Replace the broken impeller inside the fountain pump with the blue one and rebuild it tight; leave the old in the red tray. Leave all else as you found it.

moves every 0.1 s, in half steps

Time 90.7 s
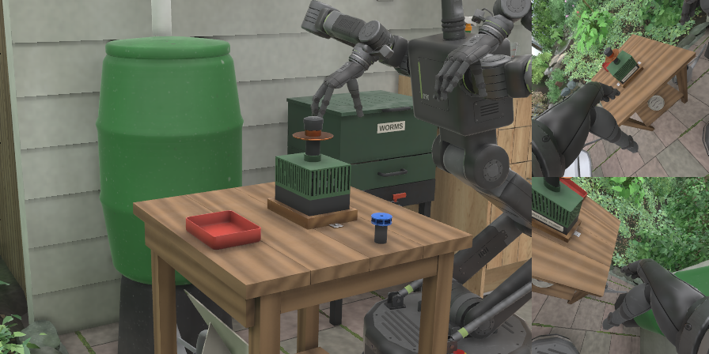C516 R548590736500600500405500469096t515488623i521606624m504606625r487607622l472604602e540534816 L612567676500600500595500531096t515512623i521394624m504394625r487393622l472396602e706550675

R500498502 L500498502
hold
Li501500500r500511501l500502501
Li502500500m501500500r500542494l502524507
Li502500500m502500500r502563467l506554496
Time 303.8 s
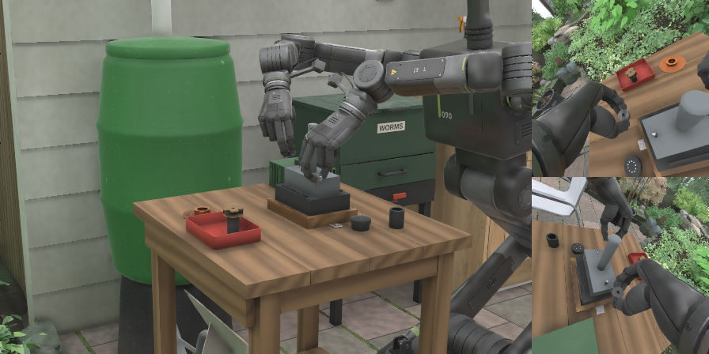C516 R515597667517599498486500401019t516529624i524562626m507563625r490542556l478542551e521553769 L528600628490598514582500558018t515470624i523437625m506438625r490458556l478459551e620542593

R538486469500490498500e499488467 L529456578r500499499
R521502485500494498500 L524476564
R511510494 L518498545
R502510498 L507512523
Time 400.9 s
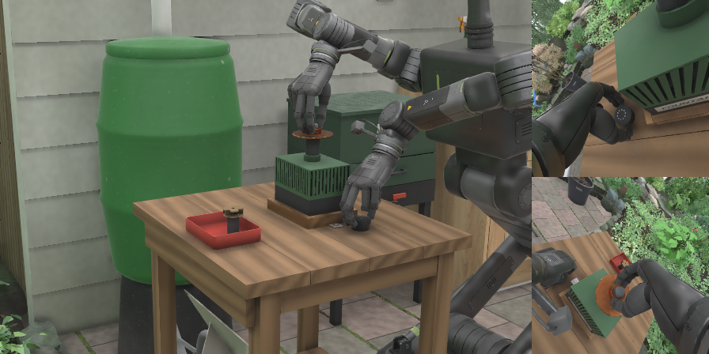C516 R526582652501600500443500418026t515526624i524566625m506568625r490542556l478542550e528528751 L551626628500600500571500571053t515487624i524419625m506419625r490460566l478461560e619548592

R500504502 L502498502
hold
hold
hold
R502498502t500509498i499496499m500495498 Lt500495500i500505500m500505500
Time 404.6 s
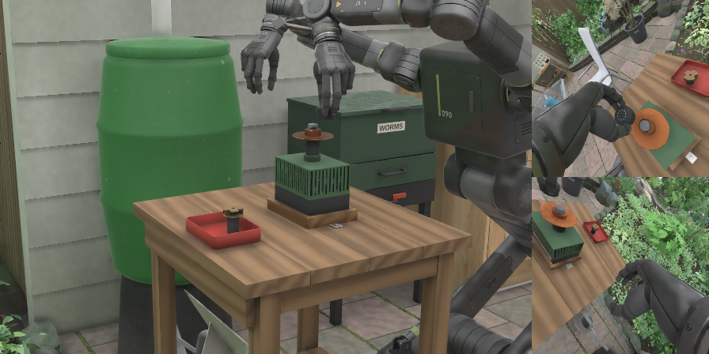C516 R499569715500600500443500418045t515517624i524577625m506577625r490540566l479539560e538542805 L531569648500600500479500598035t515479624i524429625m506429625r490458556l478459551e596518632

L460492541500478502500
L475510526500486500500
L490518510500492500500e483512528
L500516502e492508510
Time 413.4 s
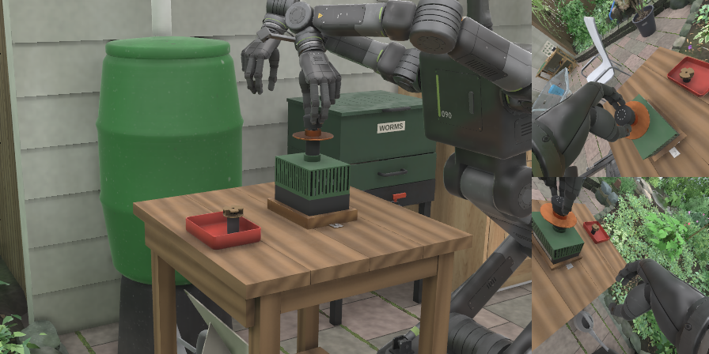C516 R499569714500600500443500418045t515517624i524577625m506577625r490540566l479539560e537542805 L526576652500600500470500595039t515480624i524426626m506426626r490460566l478461559e588526640

L502500500500534500500t501482496i499509498m500508497l501500497e508506470
L503498497500556500500t501483496m500509497r500500497l501500497
L503498497500576500500t501482496i499511498m500511497r500500497e533482446
L503498497500596502500t501484497m500509498r500500497l500500498e548470437
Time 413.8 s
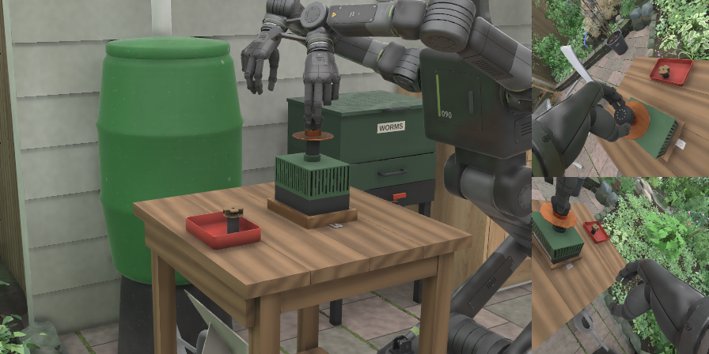C516 R499569714500600500443500418045t515517624i524577625m506577625r490540566l479539560e537542805 L526576652500600499512501599036t515478624i524427625m506427625r490460562l479461556e592525632

L502498498502610500500t501485497i499508499m500508499r500500497l500500498
L502498500502618500500t501483496i499508499m500508498r500500497l500500498
L502500500500620500500t501484497i499507499m500507498l500499498
L502500500500620502500t501482496i499508499m500508498r500499497l500499498
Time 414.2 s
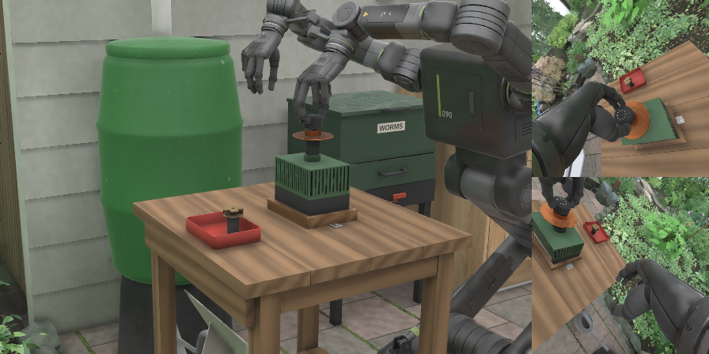C516 R499569714500600500443500418045t515517624i524577625m506577625r490540566l479539560e537542805 L526576652500600500573500568036t515479624i523428625m506428625r490460559l479460553e603525615

L502498500500618500500t501480495i499509498m500509497
L502498500502616500500l500499499e544554429
L502500500502612500500r499499499l500499499
L502498500502610502500l500499499
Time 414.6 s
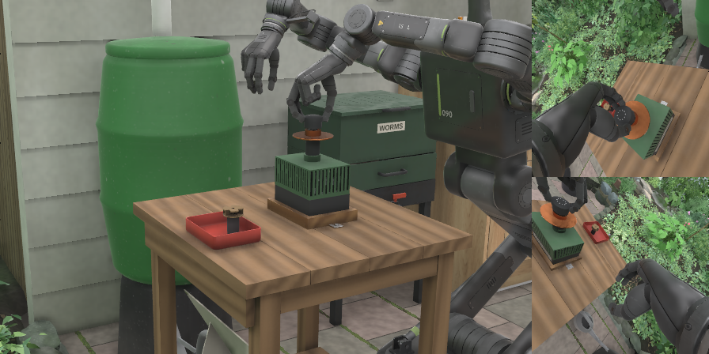C516 R499569714500600500443500418045t515517624i524577625m506577625r490540566l479539560e538542805 L526576652501600500599499486036t515479624i523428625m505428625r490458557l478459551e611535601

L502498500500606502500t501482496i500508499m501507498r500499499
L500498500500608500500t501481495i500508498r500498499e471586496
L500498500500612500500t501480495m500508498
L500500500502610500500
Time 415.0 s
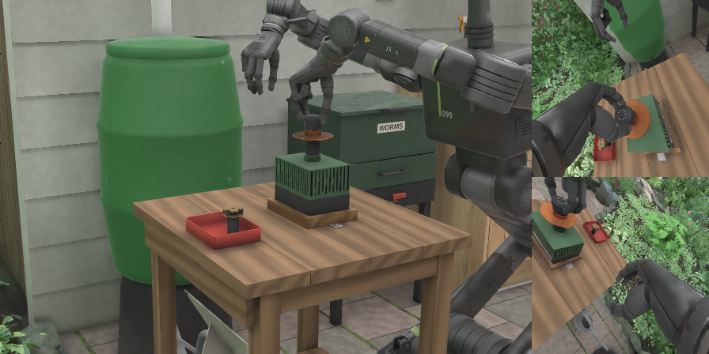C516 R499569714500600500443500418045t515517624i524577625m506577625r490540566l479539560e537542805 L526576652500600500571500430036t515479624i524428625m506428625r490457556l478458551e607550599

L502498502500600500500
L502498502500584500500
L502498502500566500500
L502498502500546500500
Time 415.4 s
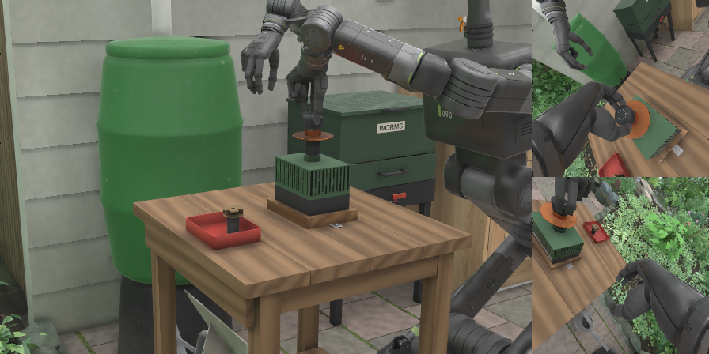C516 R499569714500600500443500418045t515517624i524577625m506577625r490540566l479539560e538542805 L526576652499600500516501401036t516479624i525428625m506428625r490457556l478458551e597554608

Lt498480495
hold
hold
Lt499489498i499505499m500505499
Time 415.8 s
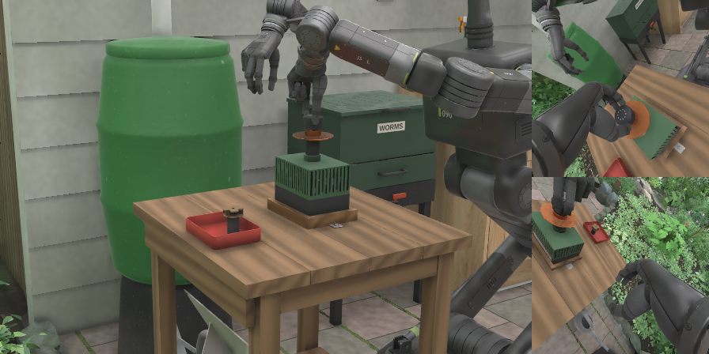C516 R499569714500600500443500418045t515517624i524577625m506577625r490540566l479539560e538542805 L526576652499600500511501401036t516479624i525428625m506428625r490457556l478458551e595554610

L502498502500498498500t500499500i500501500m500501500
L502498502500484498500t501501500i500499500m500499500
L502498502498466498500t500501500i500498500m500498500
L504500501498442498500t500501500i500497500m500497500e535496462
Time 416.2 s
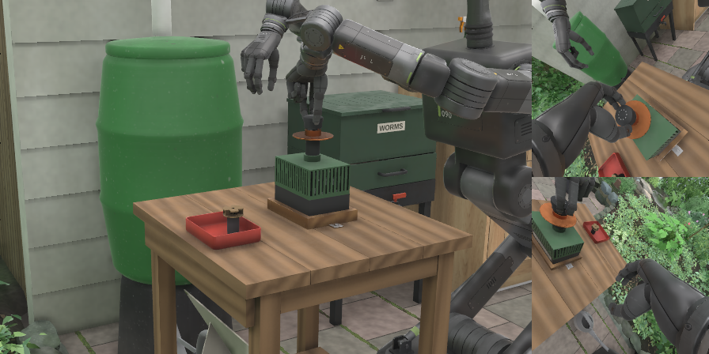C516 R499569714500600500443500418045t515517624i524577625m506577625r490540566l479539560e538542805 L525576652500600500526500403041t516482625i525426625m506426625r490457556l478458551e597554608

L504498501500424500500t500502500i500497500m500497500
L504498499500408502500t500506500i500494500m500494500r500501502l500501501
L504496499500398502500i499496500r500502506l501502505e551464462
L504496501500392500500t500503500i499497500r500501503l500501504
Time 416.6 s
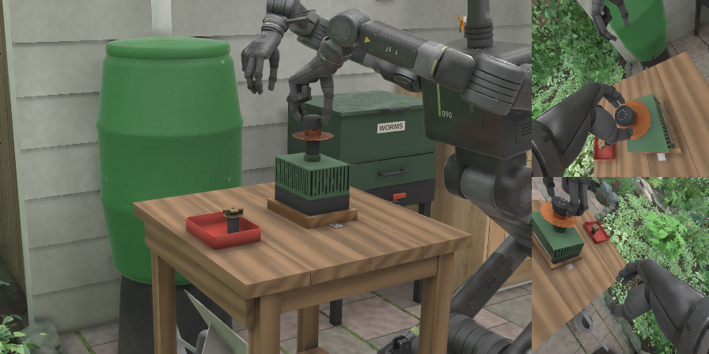C516 R499569714500600500443500418045t515517624i524577625m506577625r490540566l479539560e538542805 L526576652500600499578499438052t515487625i524421625m506420626r490458560l478460554e607551599

L504496501502392500500r500501506l500501503
L502498502502390500500r500501505l500500502
L502498500500390502500
L502498500500388502500l501500502e475442544
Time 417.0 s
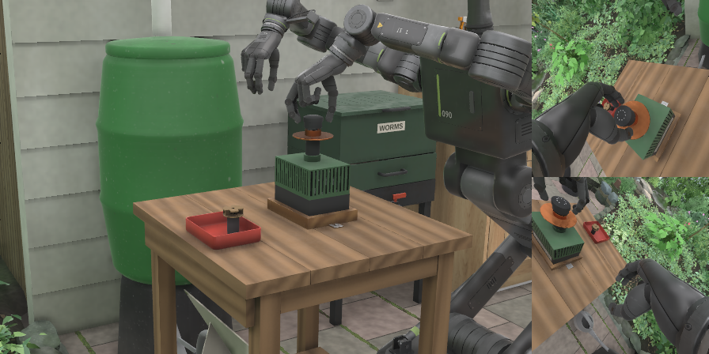C516 R499569714500600500443500418045t515517624i524577625m506577625r490540566l479539560e538542805 L526576652500600500600500507052t515487625i524420625m506420626r490459565l478460557e610540600

L502498500500384500500r500500501
L502498500500380500500l500500502
L502496500500378500500l500500502e441458588
L502498500500378500500
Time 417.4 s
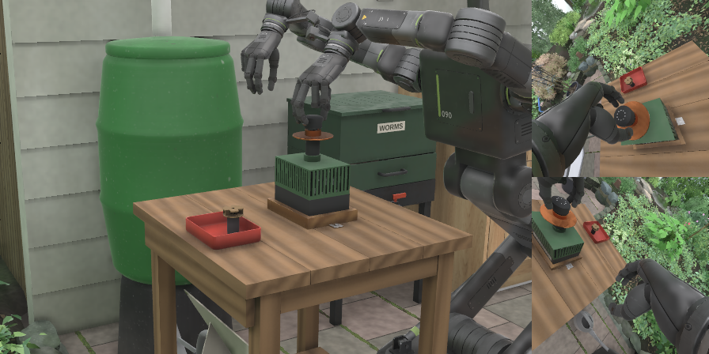C516 R499569714500600500443500418045t515517624i524577625m506577625r490540566l479539560e537542805 L526576652500600500564500577052t515487625i524420625m506420626r490459566l478460559e601530613

L504498501500378498500e445464608
L504500501500384498500e449476607
L502494500500396500500e451506586
L502496500500414500500e457520568
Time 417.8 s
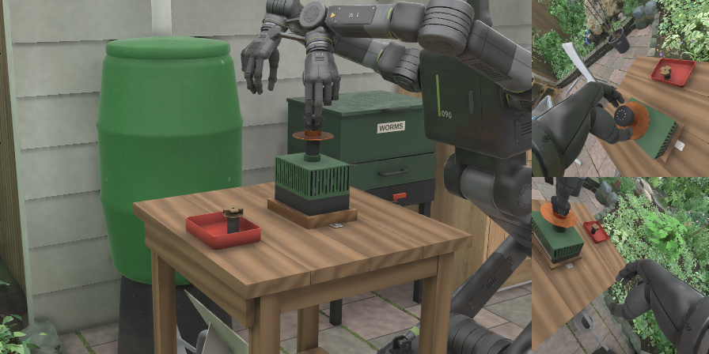C516 R499569715500600500443500418045t515517624i524577625m506577625r490540566l479539560e537542805 L525576652500600500494500600052t515487625i524420625m506420626r490459566l478460559e591526632

L504500499500436500500e477504556
L504498499500458500500e490486549
L504496501500480500500
hold
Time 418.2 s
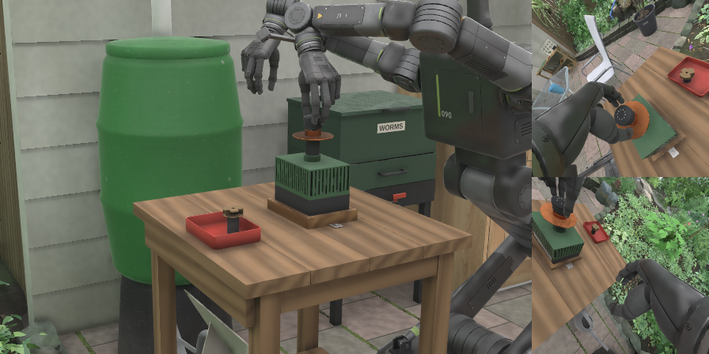C516 R499569714500600500443500418045t515517624i524577625m506577625r490540566l479539560e537542805 L526576652500600500469500595052t515487625i524420625m506420626r490459566l478460559e588526641

hold
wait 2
Lt500498500i500502500m500503500
L504500499t500492500i500508500m500508500
L504500499500502500500t500496500i500505500m500505500
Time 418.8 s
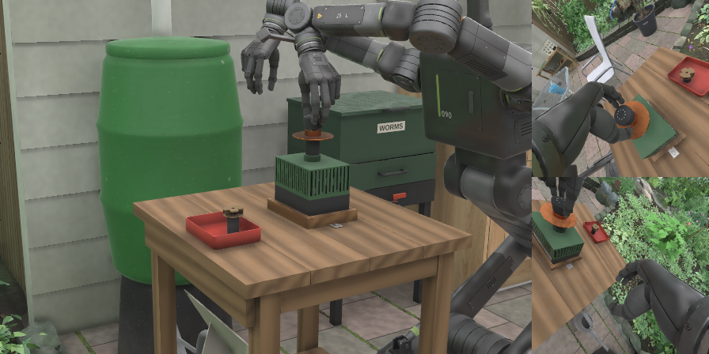C516 R499569714500600500443500418045t515517624i524577625m506577625r490540566l479539560e537542805 L526576652500600500469500595047t516485625i524423625m506423626r490459566l478460559e588526641

L503500497500504500500t500494499m500503499
L504498499500516500500t500488498i499505499m500505498r500500497l501500498e503502487
L504498499500532500500t501481496i499508499m500509498e506508470
L504496499500556500500t501482496i499508499m500508498r500500497l501500497
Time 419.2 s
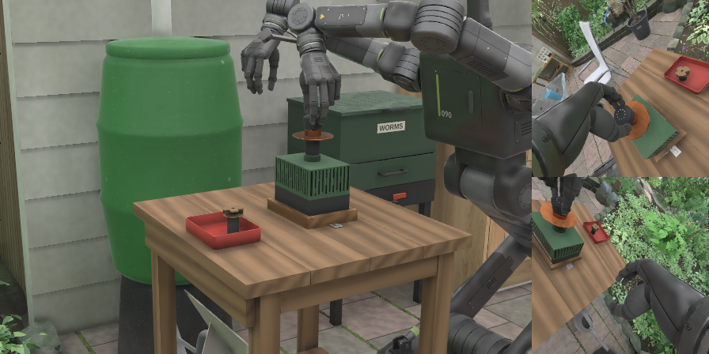C516 R499569714500600500443500418045t515517624i524577625m506577625r490540566l479539560e537542805 L526576652500600500479500598037t516478624i523426625m506427625r490459563l479460558e589526638

L502496498500576502500t500482496i499510499m500510498r500500497e534480448
L502496498500598502500i499510498l500500498e550468436
L503498497502612500500m500510497r500500497l500500498
L502498500502618500500t501481495l500500498
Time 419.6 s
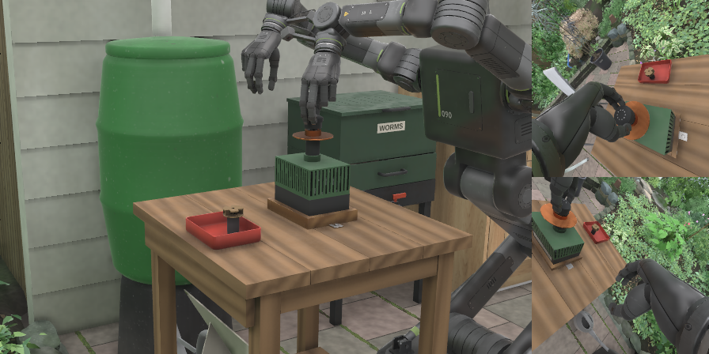C516 R499569714500600500443500418045t515517624i524577625m506577625r490540566l479539560e537542805 L526576652500600500531500595036t516479624i523428625m506428625r490460561l479460555e597523624

L502498500500618500500r500499497l500499498
L502498500500620502500
L502498500500620500500t500480495i500508498r500499498l500499498
L502498500502616500500
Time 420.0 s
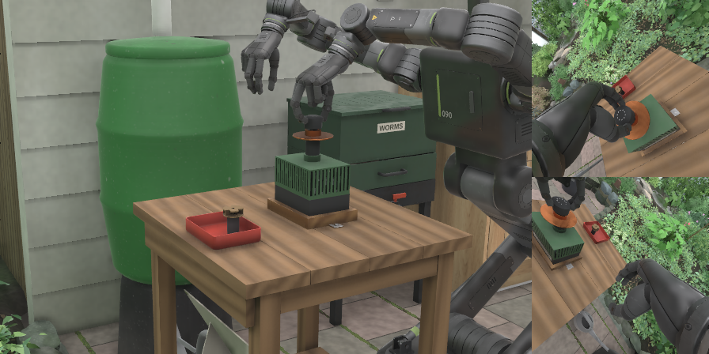C516 R499569714500600500443500418045t515517624i524577625m506577625r490540566l479539560e537542805 L526576652500600499594500534036t516479624i523428625m506428625r490459558l478459553e608530607

L502498500502612500500e530560449
L502498500502608502500r499499499l500499499
L502498500500606502500
L502498500500606502500e471582496
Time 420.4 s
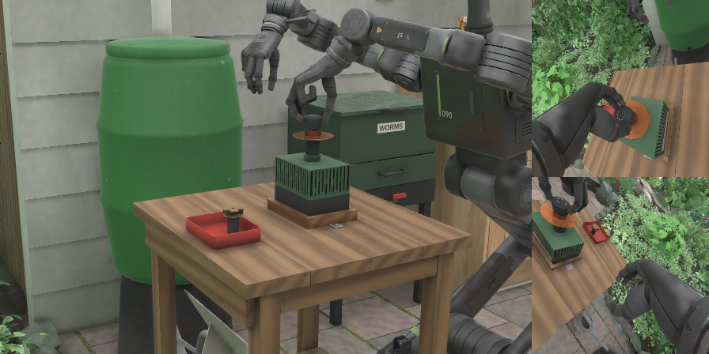C516 R499569714500600500443500418045t515517624i524577625m506577625r490540566l479539560e538542805 L526576652500600500592500460036t516479624i524428625m506428625r490458556l478458551e611542598

L502498500500610500500
L502498500500610500500
L500498500500600500500
L502498502500584500500
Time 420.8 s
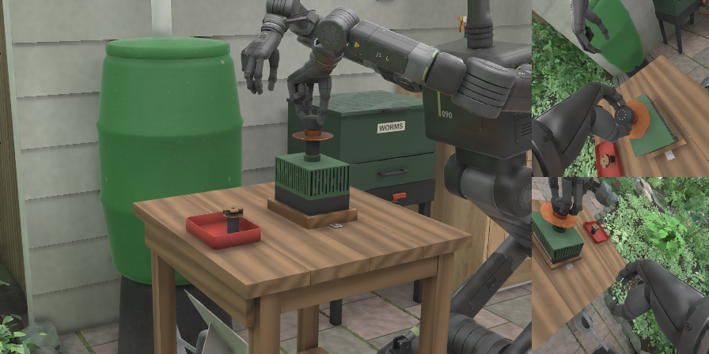C516 R499569714500600500443500418045t515517624i524577625m506577625r490540566l479539560e538542805 L526576652499600500543500410036t517479624i524428625m506428625r490458556l478458551e602553603

L502498502500566498500
L502498502500544498500
L502496502500522498500
L502496502500508500500
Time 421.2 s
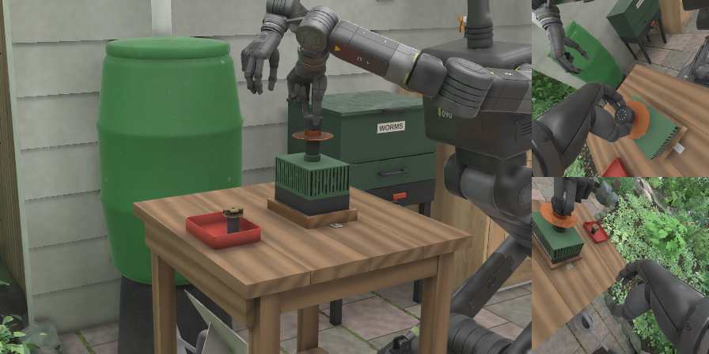C516 R499569714500600500443500418045t515517624i524577625m506577625r490540566l479539560e537542805 L526576652500600500511500401036t517479624i524428625m506428625r490458556l478458551e595554610

hold
hold
L502498500500500500500
hold
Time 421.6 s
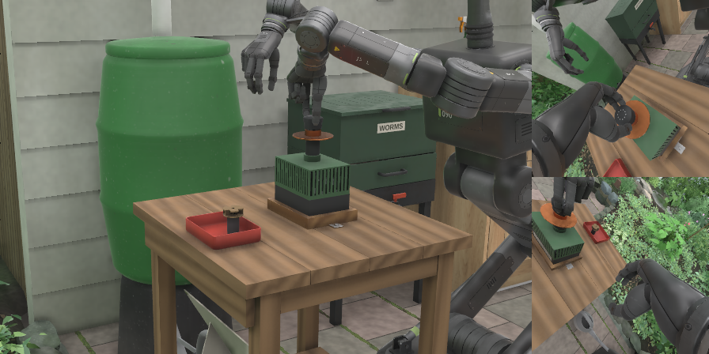C516 R499569714500600500443500418045t515517624i524577625m506577625r490540566l479539560e538542805 L526576652499600501510501401036t517479624i524428625m506428625r490458556l478458551e595554610

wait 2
Lt498482496i499508499m500507498r500499499
L502496502498496498500t499492498i499503499m500503499
L502496502498482498500t500501500i500500499m499500500r500501500
L502498502498466498500t500501500i500499500m500499500r500501501
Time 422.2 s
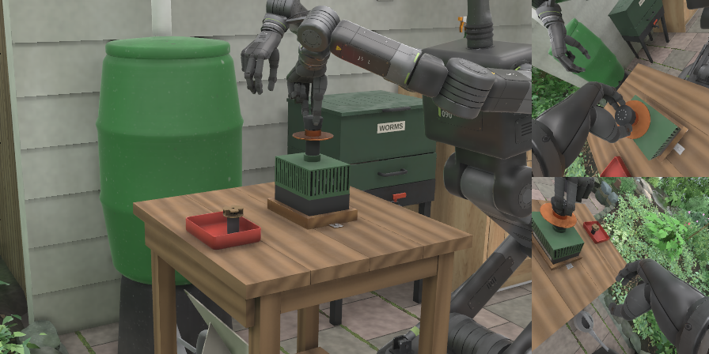C516 R499569714500600500443500418045t515517624i524577625m506577625r490540566l479539560e538542805 L526576652499600500515500401038t517480624i524427625m506428625r490457556l478458551e596554609

L502498502500444498500t500501500i500498500m500498500
L504498501500424498500t500501500i500498500m500497500
L506498501500406500500t501502500i500496500m500496500e555480451
L506498499500396502500t500505500i500495500m500494500r500500502l500502504
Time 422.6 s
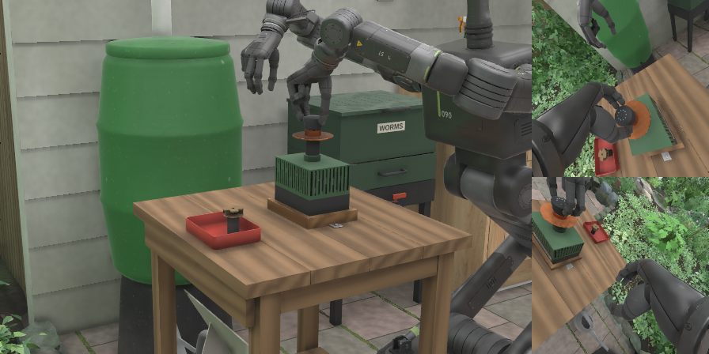C516 R499569714500600500443500418045t515517624i524577625m506577625r490540566l479539560e537542805 L526577652500600499566499425045t517483624i524423625m506424625r490458557l478458551e604553601

L504498499500392502500t499505500i500496501r500501506l500501503
L502496502500390500500t499503500l501502505
L502496502500392500500r500500502l501500503e509436512
L502496502502390500500r500500502l500500503
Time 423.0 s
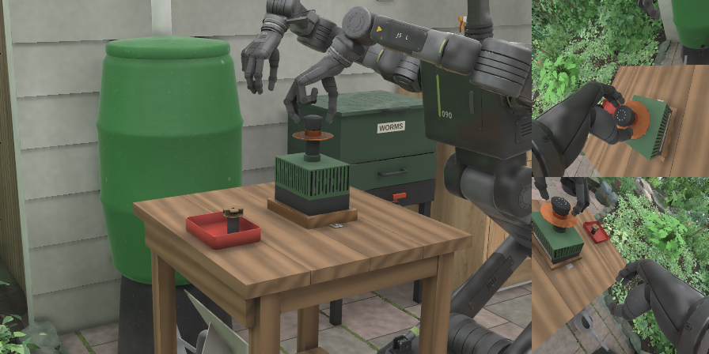C516 R499569714500600500443500418045t515517624i524577625m506577625r490540566l479539560e538542805 L526576652500600499599499489052t516487624i524420626m506420625r490459562l478460557e610543599

L502498500502388502500i499499500r500500502l500500502
L502500500500384500500t499499500
L502498500500380500500r500500502e447450577
L502496500500378500500l501500501
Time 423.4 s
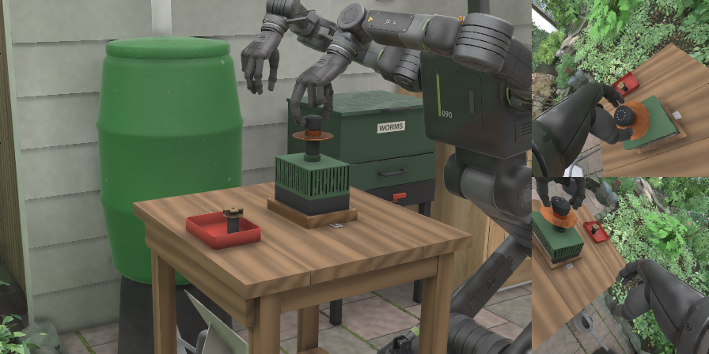C516 R499569714500600500443500418045t515517624i524577625m506577625r490540566l479539560e538542805 L526576652500600500578500562052t515487624i523420626m506420625r490459565l478460558e603533609

L502496500500378500500
L502498502500378498500r500501501e443470606
L504498501500384498500l500501501e451472607
L504496501498398498500
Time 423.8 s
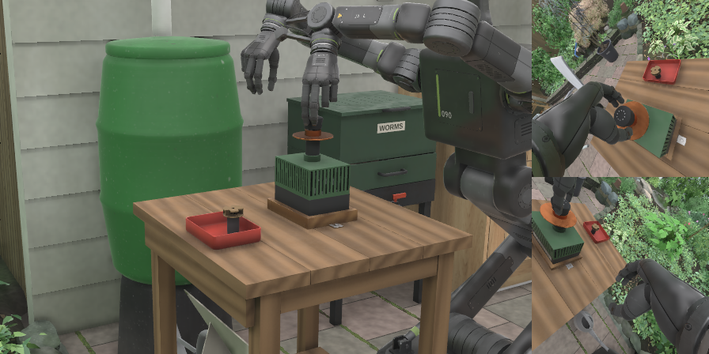C516 R499569714500600500443500418045t515517624i524577625m506577625r490540566l479539560e537542805 L526576652500600500509500600052t515486624i523419626m506420625r490460566l479461560e593526628

L504498499500416500500e462508571
L504500499500436500500e474504559
L504498499500456500500e489496543
L504496501500480500500
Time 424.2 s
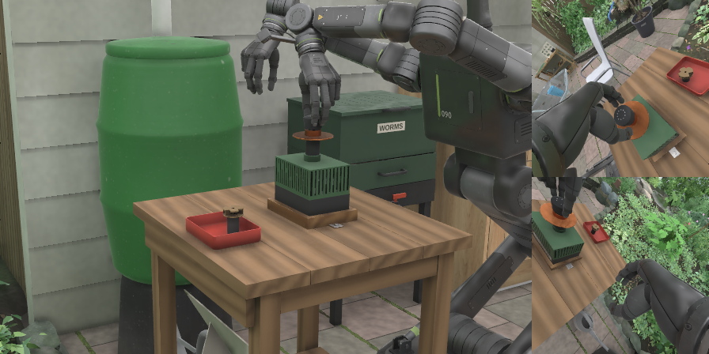C516 R499569714500600500443500418045t515517624i524577625m506577625r490540566l479539560e537542805 L526576652500600500469500595052t515486624i523419626m506420625r490460566l479461560e588527640

hold
hold
hold
L504500499t500495500i500505500m501505500
Lt500489500i500510500m501510500
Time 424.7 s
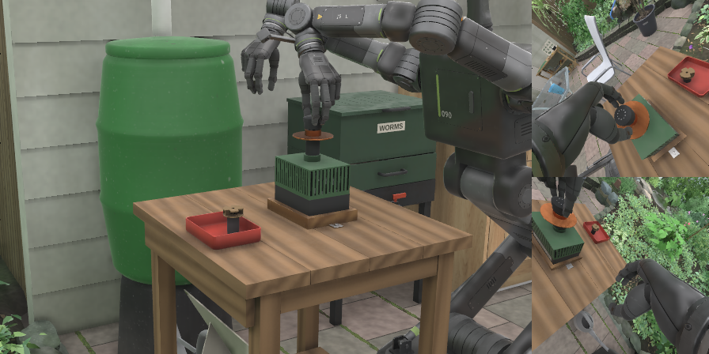C516 R499569714500600500443500418045t515517624i524577625m506577625r490540566l479539560e537542805 L526576652500600500469500595046t515484624i523422626m506423625r490460566l479461560e588527640

L504500499500502500500t500497500i500501500m500501500
L504498499500504500500t501491499i500504499m500503499r500499498l500499498
L504498499500516500500t501485497i500507498m499506498r500500497l501500497
L504498499500532500500t501481496i499509498m500509498r500500497l501499497e509502474
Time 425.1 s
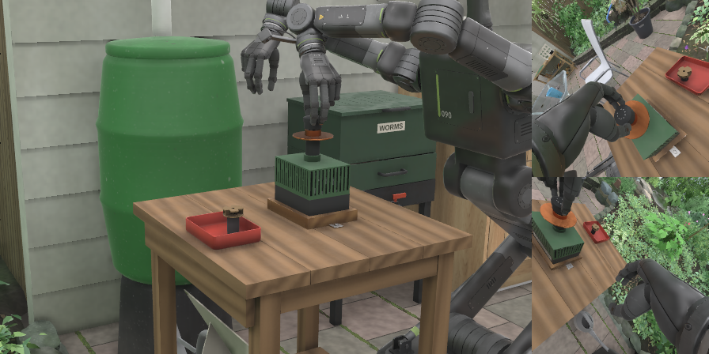C516 R499569714500600500443500418045t515517624i524577625m506577625r490540566l479539560e537542805 L526576652500600500476500597037t516478624i524426625m506426625r490460564l479461558e588526639

L504498499500556500500r500500497l501499497
L503498497502576500500t501481496i499510499m500510498r500500497e533482446
L503496497502598500500r500500497l500500498
L504498499500612500500t501481495m500509498r500500497l500500498
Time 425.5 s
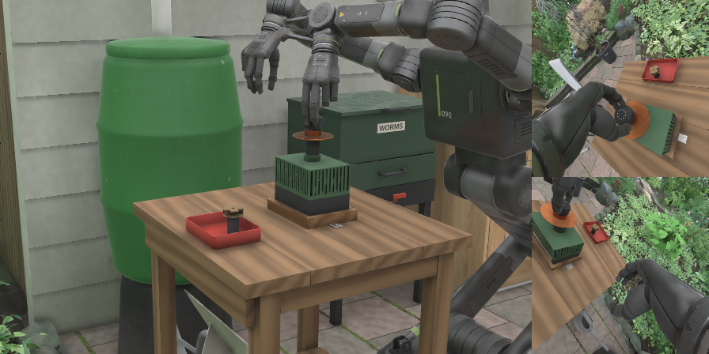C516 R499569714500600500443500418045t515517624i524577625m506577625r490540566l479539560e537542805 L526576652501600500522500598036t515478624i523427625m506427625r490460561l479460555e594523629

L502498500500618502500i499509498l500500498
L502498500502620502500r500499497l500499498
L502498500502620500500
L502498500500620500500e552546419
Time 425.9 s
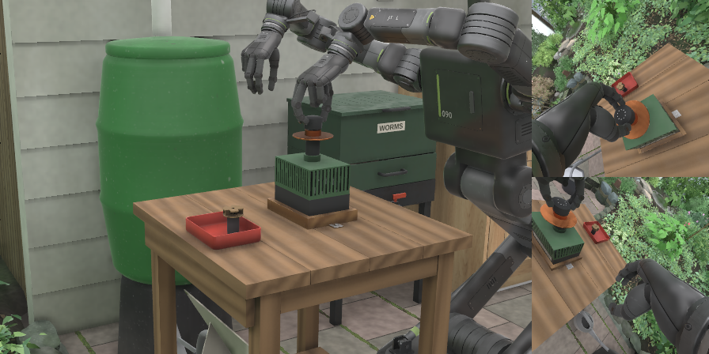C516 R499569714500600500443500418045t515517624i524577625m506577625r490540566l479539560e537542805 L526576652501600500586499551036t515478624i523427625m506427625r490459557l478459552e606528610

L502498502500614500500r500499499l500499499
L502498502500614502500
L502498500502608502500
L502498500502606502500t502480495r499498499
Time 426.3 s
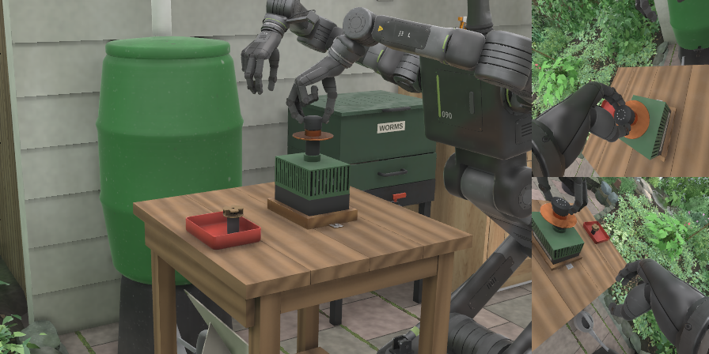C516 R499569714500600500443500418045t515517624i524577625m506577625r490540566l479539560e537542805 L526577652500600500595500469036t515478624i523427625m506427625r490458556l478458551e612539599

L500498502500606500500e467578501
L502498502498612500500
L502498502500610500500
L502498502500600500500
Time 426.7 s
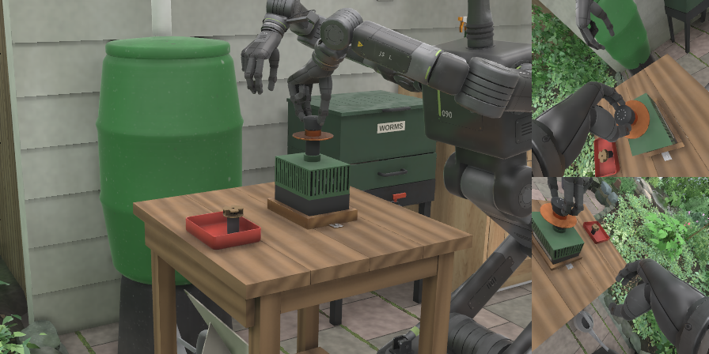C516 R499569714500600500443500418045t515517624i524577625m506577625r490540566l479539560e538542805 L526577652500600500550500413036t515479624i523427625m506428625r490457556l478458551e604552601

L502498502500584500500
L503498503500566500500
L503498503500544500500
L505498503498524500500
